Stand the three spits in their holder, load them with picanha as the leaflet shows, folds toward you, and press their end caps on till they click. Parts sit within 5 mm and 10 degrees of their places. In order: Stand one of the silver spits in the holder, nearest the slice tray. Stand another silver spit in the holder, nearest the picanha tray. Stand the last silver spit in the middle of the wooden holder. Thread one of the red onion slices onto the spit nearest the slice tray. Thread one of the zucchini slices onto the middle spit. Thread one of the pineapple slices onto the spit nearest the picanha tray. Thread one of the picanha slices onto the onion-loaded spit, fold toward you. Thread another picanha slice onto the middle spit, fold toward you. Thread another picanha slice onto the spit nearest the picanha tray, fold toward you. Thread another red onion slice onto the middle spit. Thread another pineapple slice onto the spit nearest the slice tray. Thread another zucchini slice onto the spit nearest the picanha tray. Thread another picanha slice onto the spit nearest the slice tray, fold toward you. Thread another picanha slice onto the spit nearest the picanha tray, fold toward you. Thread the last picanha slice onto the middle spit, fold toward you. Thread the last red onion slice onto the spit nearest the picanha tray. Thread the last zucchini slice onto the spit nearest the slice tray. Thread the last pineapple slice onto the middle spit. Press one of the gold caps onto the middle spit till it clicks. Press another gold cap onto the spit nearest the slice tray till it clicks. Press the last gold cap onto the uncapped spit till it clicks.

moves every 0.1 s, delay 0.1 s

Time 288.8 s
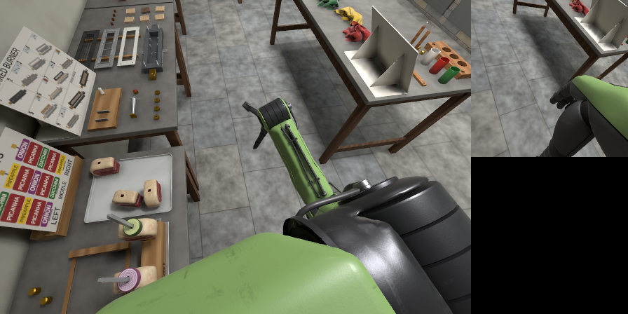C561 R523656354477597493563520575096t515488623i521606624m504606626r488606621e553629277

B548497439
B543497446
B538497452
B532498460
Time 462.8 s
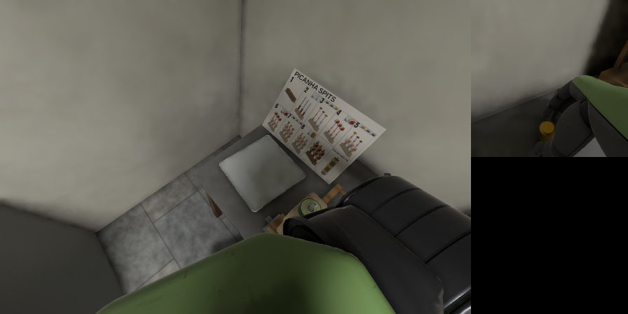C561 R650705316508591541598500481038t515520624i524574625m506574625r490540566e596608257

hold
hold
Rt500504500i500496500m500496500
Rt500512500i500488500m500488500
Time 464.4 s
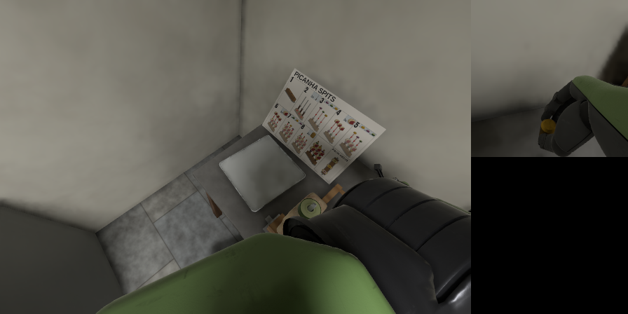C561 R639693322510594533599489500017t515532624i524563625m507564625r490541558e603599255

R446471520488494491500
R447469516489493493500t501509497r500501499
R449468514491492495500
R452467516493492497500
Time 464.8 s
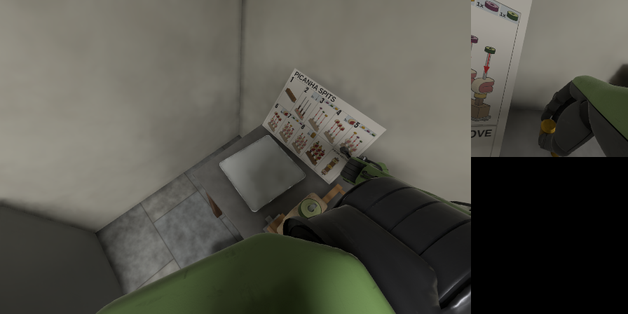C561 R617679330520596517597478514017t515532624i524563625m507564625r490542556e603599258

R454466520495490499500
R456466524498488500500
R458465528500487501500
R460464530502486502500
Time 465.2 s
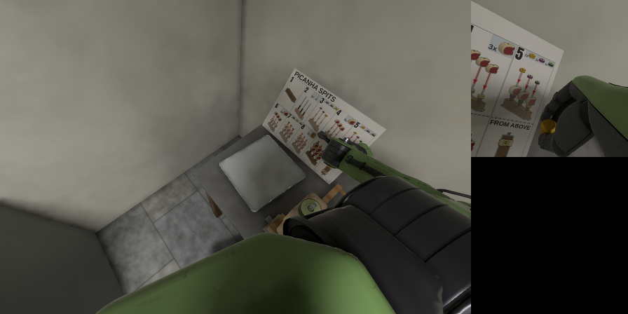C561 R597664339519597515593477530017t515532624i524563625m507564625r490543556e602600263

R461464529503486502500
R461463527504485502500
R461461526505485502500
R462460524506485501500
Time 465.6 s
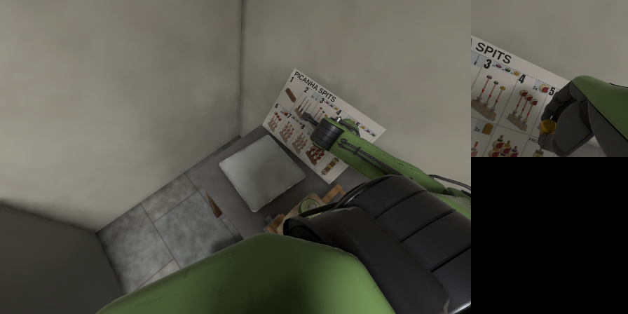C561 R579648352513596523584477549017t515532624i524563625m507564625r490543556e599601270

R464461522506485501500
R470466517506487501500
R477474512505490501500
R488485506503494500500
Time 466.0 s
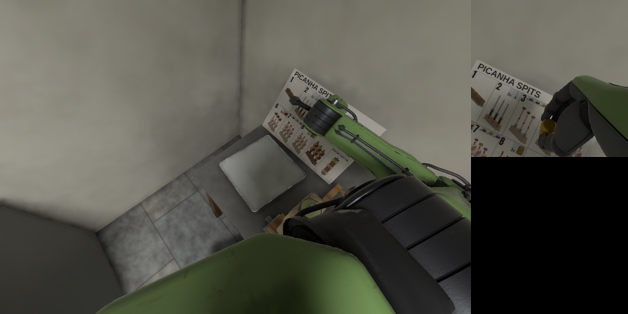C561 R565632360506594533573474563017t515532624i524563625m507564625r490543556e597601276

R496495502
hold
hold
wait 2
B495500499
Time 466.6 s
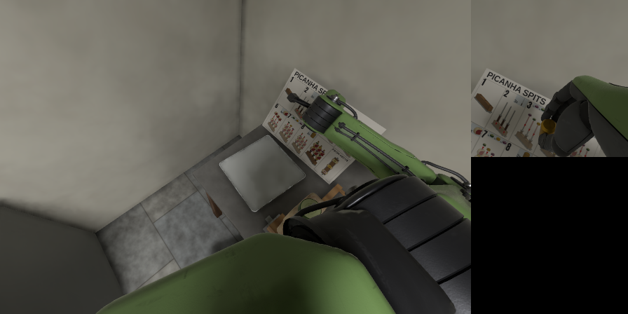C561 R563630362505594535571473565017t515532624i524563625m507564625r490543556e596601277

B487500496
B478500491
B469500486
B460501483
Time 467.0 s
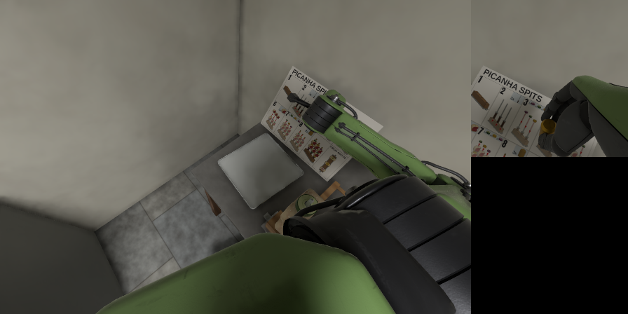C561 R563630361505594534571473565017t515532624i524563625m507564625r490543556e597601276

B453501481
B447501480
B441501479
B437502477
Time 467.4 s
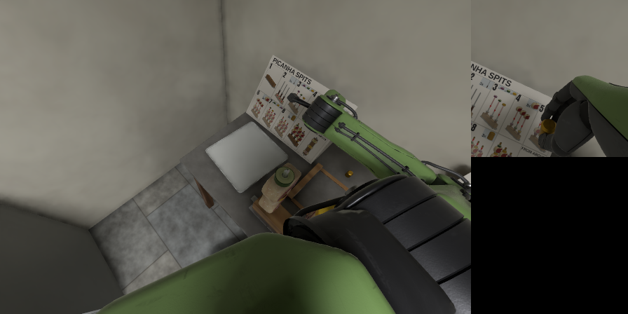C561 R563630362505594535571473565017t515532624i524563625m507564625r490543556e596601277

R501499498 B434502476
B432502477
B430502477
Rt502509498i499495498m499495498r500501500 B431502476
